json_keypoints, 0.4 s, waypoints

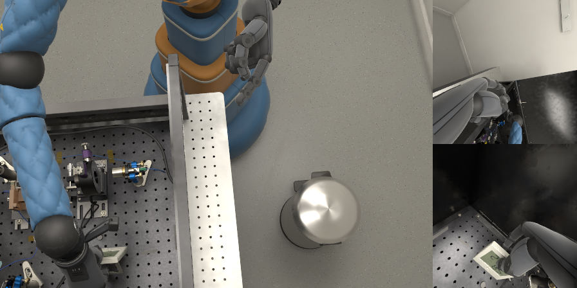R 321 -692 101, -23 17 -96, 72 -63 -28, 9, tips 17 31 124, 24 57 125, 6 56 124, -13 56 120. L 322 -293 417, -20 -97 16, -76 26 60, 0, tips 35 -77 94, 30 -110 121, 6 -40 64, -13 -37 60. Camera 524 -542 1063, -18 21 -96, 77 64 0
{"right": {"points": [348.0, -712.0, 216.1, 310.1, -682.7, 105.1, 331.2, -701.1, 96.8], "thumb": [16.9, 30.9, 123.8], "index": [24.4, 57.0, 124.7], "middle": [5.6, 56.2, 124.4], "ring": [-13.4, 56.0, 120.5]}, "left": {"points": [345.7, -177.3, 398.0, 314.2, -290.7, 423.4, 329.4, -295.8, 411.5], "thumb": [35.5, -77.1, 94.4], "index": [29.5, -110.2, 120.9], "middle": [5.6, -40.4, 64.5], "ring": [-13.0, -37.4, 59.7]}}

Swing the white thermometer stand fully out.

{"right": {"points": [349.9, -712.0, 209.8, 314.8, -685.6, 97.6, 329.3, -698.2, 92.0], "thumb": [19.5, 54.0, 115.8], "index": [23.5, 43.8, 119.9], "middle": [5.6, 47.6, 119.9], "ring": [-13.5, 55.3, 120.1]}, "left": {"points": [345.8, -177.3, 398.1, 314.2, -290.7, 423.5, 329.4, -295.8, 411.6], "thumb": [35.5, -76.9, 94.5], "index": [29.5, -110.1, 120.9], "middle": [5.6, -39.7, 65.1], "ring": [-12.7, -36.8, 59.7]}}
